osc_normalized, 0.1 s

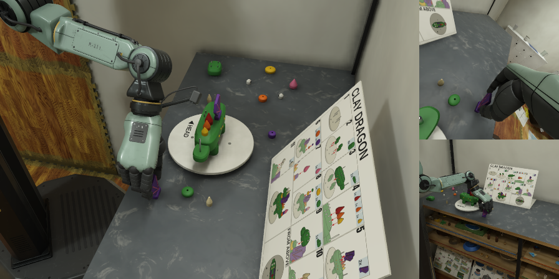R 312 -435 55, 0 1 -100, -54 -84 -1, 22, tips 19 27 149, 20 82 150, 8 52 89, -13 48 79. Base. Camera 251 -992 715, 24 68 -69, 94 -34 -1

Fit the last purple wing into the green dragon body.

[0.000, 0.000, 0.000, 0.000, 0.000, 0.000, 0.92, 0.000, 0.022, -0.006, 0.000, -0.019, -0.005, 0.000, -0.003, -0.006, 0.000, -0.003, -0.006, 0.000, 0.000, 0.000]
